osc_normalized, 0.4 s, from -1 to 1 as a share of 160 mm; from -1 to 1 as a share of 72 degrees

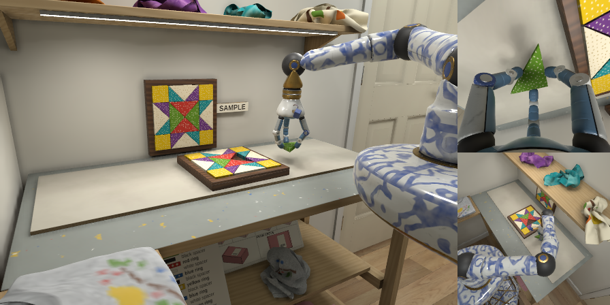R 546 32 71, 0 -1 -100, 83 56 0, 43, tips 0 -29 146, 25 14 147, -26 15 147. Base. Camera -238 679 339, 84 -45 -29, -47 -88 2

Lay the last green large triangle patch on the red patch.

[0.055, 0.606, 0.001, 0.003, 0.000, 0.428, 0.61, 0.000, 0.000, 0.000, 0.000, 0.000, 0.000, 0.000, 0.000, 0.000, 0.000, 0.000, 0.000]
